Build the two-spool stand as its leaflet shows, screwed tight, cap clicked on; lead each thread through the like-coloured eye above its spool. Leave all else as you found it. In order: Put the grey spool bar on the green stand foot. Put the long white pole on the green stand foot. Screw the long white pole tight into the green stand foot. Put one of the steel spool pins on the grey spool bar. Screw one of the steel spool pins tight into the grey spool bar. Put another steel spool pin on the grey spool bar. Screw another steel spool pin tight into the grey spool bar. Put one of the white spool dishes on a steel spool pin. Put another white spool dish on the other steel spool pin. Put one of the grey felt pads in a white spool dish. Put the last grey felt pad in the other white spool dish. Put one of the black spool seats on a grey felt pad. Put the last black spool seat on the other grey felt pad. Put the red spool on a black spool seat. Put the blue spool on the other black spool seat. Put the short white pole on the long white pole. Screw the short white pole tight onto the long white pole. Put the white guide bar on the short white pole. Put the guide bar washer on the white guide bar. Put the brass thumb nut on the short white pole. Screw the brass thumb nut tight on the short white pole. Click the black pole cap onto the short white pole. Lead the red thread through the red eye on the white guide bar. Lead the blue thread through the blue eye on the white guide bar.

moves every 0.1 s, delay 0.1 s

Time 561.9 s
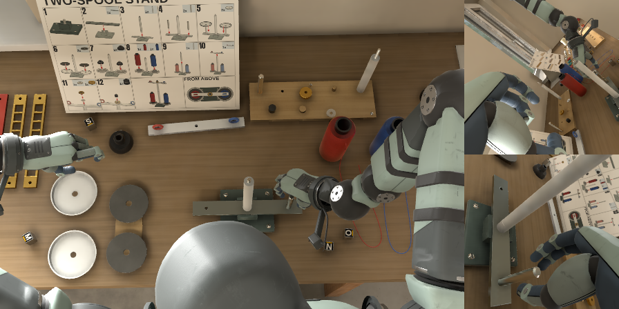C570 R528765322501600499424501564028t513519604i520559605m505560606r491533555e569653321 L434715325541591511412542479028t513489590i513433591m505464562r492466555e399630278

R501484499
R501492499
hold
hold
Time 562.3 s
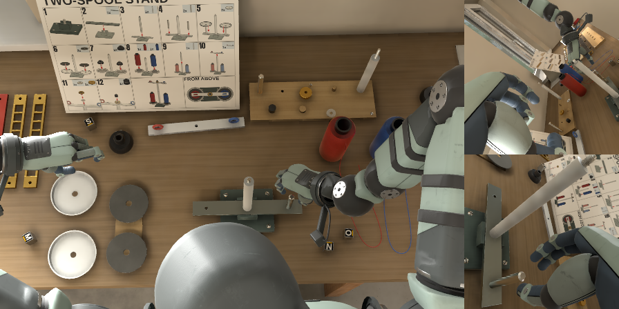C570 R528759322501600499424501564028t513519604i520559605m505560606r491533555e569645319 L434715325541591511412542479028t513489590i513433591m505464562r492466555e399630278

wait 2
Rt500497501i499505501m500497498
Rt500488502i498514502m499485488
Rt500478500i495523500m500480474
Rt500475498i494523498m501481463
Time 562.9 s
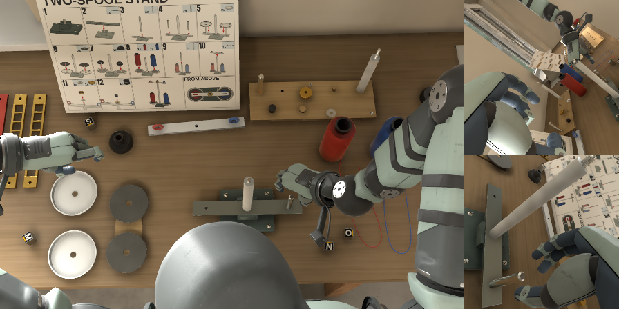C570 R527759322501600499424501564038t512508606i518573607m504545593r491533555e569645319 L434715325541591511412542479028t513489590i513433591m505464562r492466555e399630278

Rt500481497i495516496
hold
Rm500499495
Rm500501496
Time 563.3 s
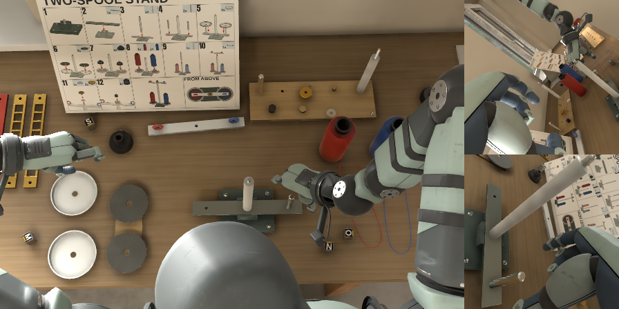C570 R527759322501600499424501564059t512490603i513588604m505536566r491533555e569645319 L434715325541591511412542479028t513489590i513433591m505464562r492466555e399630278

hold
hold
hold
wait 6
R499500508500501500500t500505501i499495501
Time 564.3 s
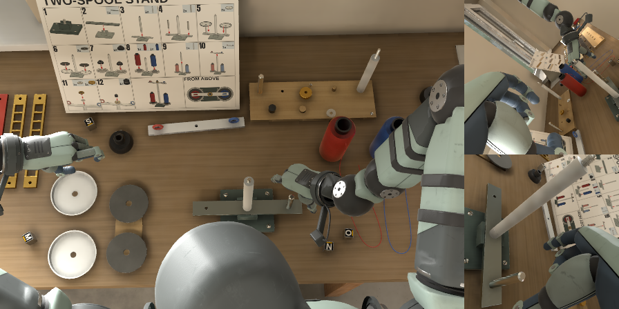C570 R527759322501600499424501564061t512490603i513589603m505537562r491533555e569645319 L434715325541591511412542479028t513489590i513433591m505464562r492466555e399630278

R497501520500502500500t500509501i499489502
R494503534500504500500t500511501i499486502
R492504543500506500500t500511500i500487501
R491504549500506500500t500511500i500488500
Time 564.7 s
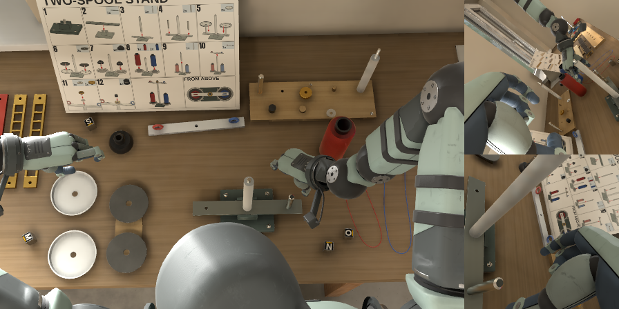C570 R525760333501600499426502568045t513499604i512577605m505537562r491533555e566645319 L434715325541591511412542479028t513489590i513433591m505464562r492466555e399630278

R491504551500506501500t500512500i500489500
R491504551500507501500t500512500i500489500
R491504551501507500500t500512500i500495500
R491503552501507500500t500508500i500495500
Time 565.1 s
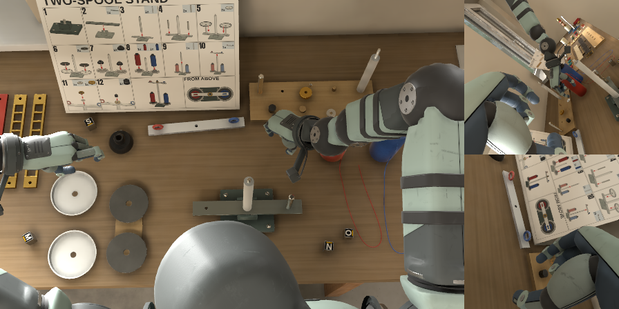C570 R521763358501600499434502575023t512515604i512563606m505537562r491533555e560650321 L434715325541591511412542479028t513489590i513433591m505464562r492466555e399630278

R491503552501507500500t501501500i501495499
R492504552500507500500t500498500i500498500
R491504551500506500500t500501500i500499500
R491504549501506500500t500505499i500496499
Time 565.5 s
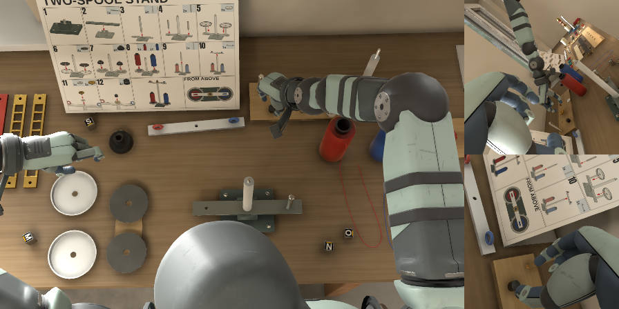C570 R517764377501600498441502581019t513516605i513560605m505537562r491533555e556657322 L434715325541591511412542479028t513489590i513433591m505464562r492466555e399630278

R493503545501506500500t500501500i500499500
R495502535501505500500t500501500i500498500
R497500523i500502501
R499499511501502500500i500501500
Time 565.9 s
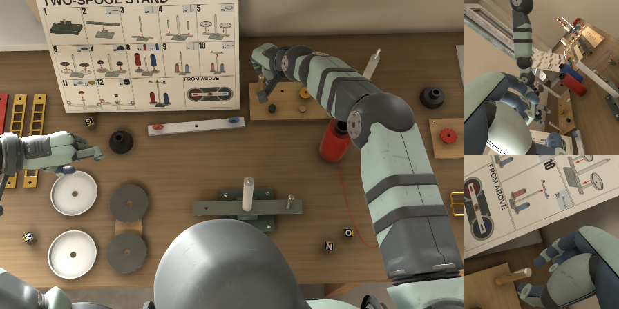C570 R514766395501600498447502585016t513519604i513558605m505537562r491533555e550673323 L434715325541591511412542479028t513489590i513433591m505464562r492466555e399630278

hold
R501499499501500501500
R501499498
hold
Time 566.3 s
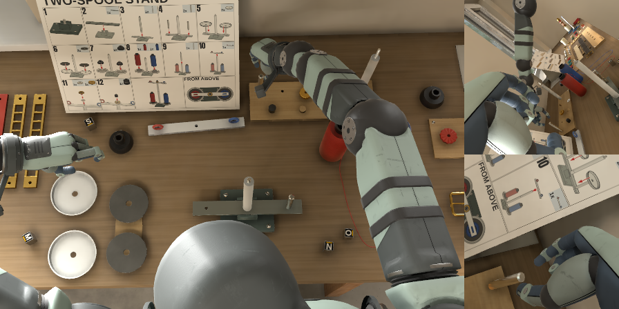C570 R513766397500600499448501585016t513519604i513559605m505537562r491533555e549676322 L434715325541591511412542479028t513489590i513433591m505464562r492466555e399630278

hold
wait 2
R501498498
hold
hold
